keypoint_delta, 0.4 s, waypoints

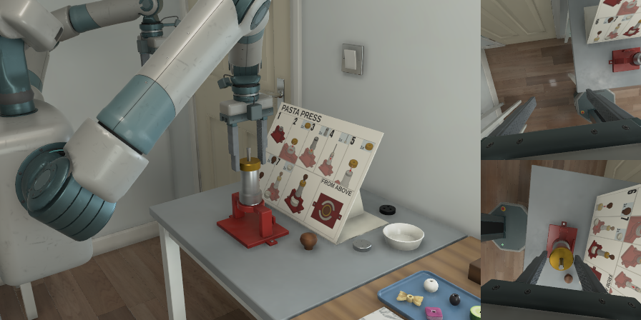R 2 457 1214, 0 100 0, 85 0 53, 69. L -266 331 1525, 0 100 0, 54 0 -84, 128. Base. Camera 651, -1 35 94, 100 4 0

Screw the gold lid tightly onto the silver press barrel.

R501500501571500457429500539 L501500500500500499500500499 B500500500
